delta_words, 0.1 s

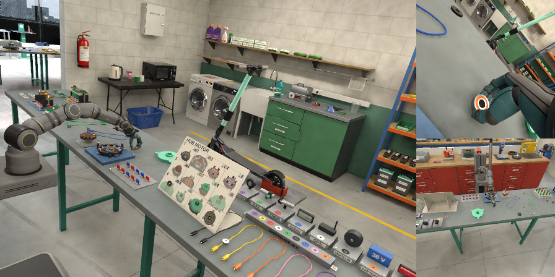R -364 759 1735, 0 100 0, 61 0 79, 28, tips 13 18 104, 18 58 106, 3 58 105. Base. Camera 773, 5 34 94, 99 -15 0

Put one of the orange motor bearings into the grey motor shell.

R up 28 close 15t502518495i499487496m501494498
